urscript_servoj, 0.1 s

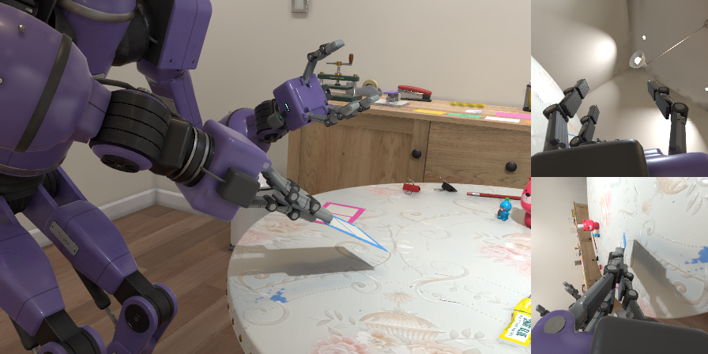R joints 105 94 -91 123 -32 3 -149, 607 -97 844, 47 76 -46, -35 -32 -88, 0. L joints 18 31 10 139 136 -2 -23, 537 194 992, 81 -36 46, -50 0 87, 96. Torso joints 276. Camera 876 -670 1061, -48 83 -27, 86 51 3
servoj([1.8298, 1.6352, -1.5800, 2.1383, -0.5556, 0.0563, -2.5998]) # right
rq_move(255) # right
servoj([0.3058, 0.5494, 0.1761, 2.4173, 2.3773, -0.0269, -0.3928]) # left
rq_move(63) # left
set_torso([0.276])

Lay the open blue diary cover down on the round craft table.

servoj([2.0027, 1.6077, -1.8248, 2.1491, -0.6339, -0.0454, -2.5945]) # right
rq_move(254) # right
servoj([0.3068, 0.5468, 0.1728, 2.4177, 2.3747, -0.0253, -0.3949]) # left
rq_move(64) # left
